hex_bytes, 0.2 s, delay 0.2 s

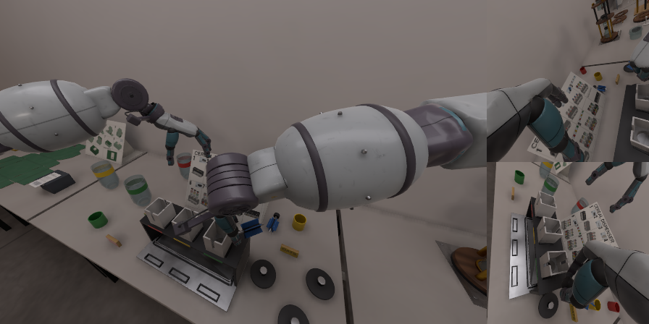R -28 422 267, 25 96 -13, -38 22 90, 11, tips 22 36 153, 23 78 154, 9 56 79. L -198 317 506, -1 100 2, -90 0 -43, 110, tips 22 7 153, 30 -123 155, 6 -123 155. Base. Camera 682, 0 56 83, 100 0 0

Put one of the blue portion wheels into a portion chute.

88681D79E7A4795632FFF800800800800800800800800800800800800800800800147800800800800800800800800800800800800
